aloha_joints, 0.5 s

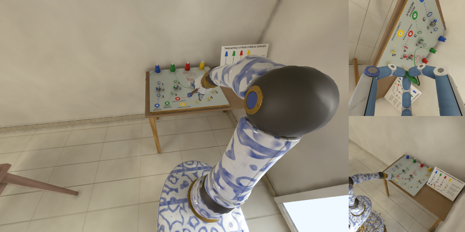R joints 36 6 27 119 20 17 -29, 572 -54 1022, 65 3 -76, 76 3 65, 10, tips 0 -12 132, 11 6 132, -12 6 132. Torso joints 472. Base. Head -6 51. Camera 15 142 1490, 62 -7 -78, -11 -99 0
[0.622, 0.098, 0.469, 2.078, 0.348, 0.299, -0.509, 0.07, 0.000, -0.012, 0.132, 0.011, 0.006, 0.132, -0.012, 0.006, 0.132, 0.472, 0.000, 0.000, 0.000, -0.113, 0.897]

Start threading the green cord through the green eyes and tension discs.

[0.421, 0.130, 0.392, 1.873, 0.027, 0.461, -0.101, 0.05, 0.000, -0.012, 0.132, 0.010, 0.006, 0.131, -0.010, 0.006, 0.131, 0.472, 0.000, 0.000, 0.000, -0.111, 0.897]
